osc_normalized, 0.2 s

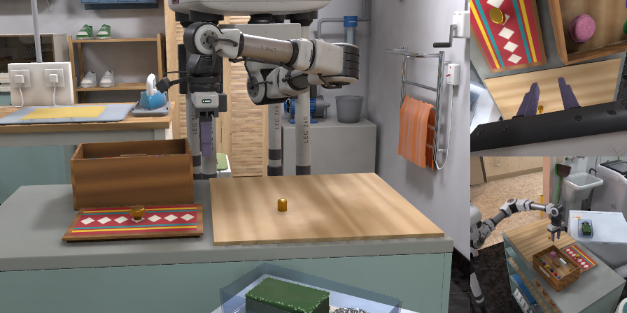R 681 -284 133, -1 0 -100, -99 13 1, 36. Base. Camera 1835 -526 390, -94 25 -23, 26 97 -2

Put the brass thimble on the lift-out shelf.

[0.140, 0.235, -0.068, -0.003, -0.001, 0.005, 0.34, 0.000, 0.000, 0.000]
